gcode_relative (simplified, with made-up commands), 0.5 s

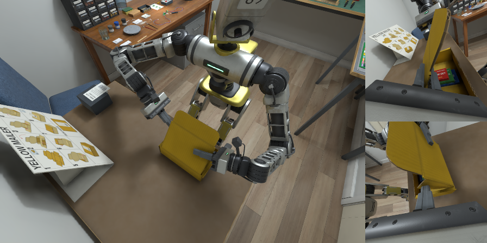R 375 -38 129, 0 71 -71, 100 -2 -2, 0. L 408 120 127, 17 -95 -25, -80 2 -61, 10. Base. Camera 645 219 691, -46 -33 -83, -59 81 1

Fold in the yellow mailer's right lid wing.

T1 G91 G1 X-19.4 Y-9.3 Z-10.4 A-0.2 B-0.6 C-0.1 S0.4
T2 G91 G1 X-16.1 Y0.4 Z-19.8 A-0.3 B-18.5 C0.2 S0.4
